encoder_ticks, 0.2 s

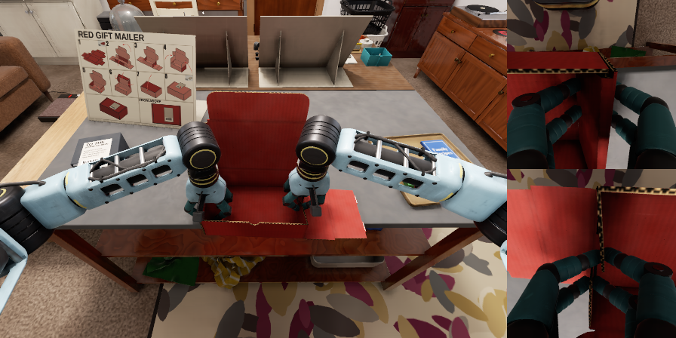R joints 70 38 -78 110 68 -96 -22, 449 -124 828, 11 -6 -99, -1 100 -6, 0, tips 18 5 123, 19 18 128, -19 6 125, -19 -7 125. L joints 64 34 -73 107 68 -100 -24, 430 107 812, 1 4 -100, 4 100 4, 20, tips 19 18 129, 19 -18 129, -19 -18 129, -19 18 129. Torso joints 609. Base. Head 0 49. Camera 129 0 1312, 66 0 -75, 0 -100 0
2844,2485,1166,3297,2820,958,1795,0,18,5,123,19,18,128,-19,6,125,-19,-7,125,2772,2439,1218,3265,2827,916,1770,20,19,18,129,19,-18,129,-19,-18,129,-19,18,129,609,0,0,2048,2049,2601

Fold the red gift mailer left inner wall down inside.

2843,2480,1162,3289,2819,957,1792,0,18,25,105,19,-3,120,-19,-8,116,-19,9,116,2744,2481,1241,3277,2846,969,1737,4,19,8,126,19,0,122,-19,-1,122,-19,2,123,608,0,0,2048,2049,2601
